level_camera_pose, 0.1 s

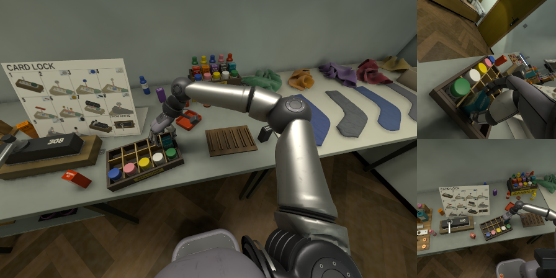R -158 415 322, -1 100 0, -89 -1 -46, 45, tips 13 10 105, 20 68 105, 5 68 105, -8 33 55. Base. Head -13 52. Camera 492, 0 78 62, 100 0 0
R460604330499600500411499454045t500500500i500500500m500500500r500500500 B500500500 E500500

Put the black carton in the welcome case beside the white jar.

R465595331499600500408499462045r500500501
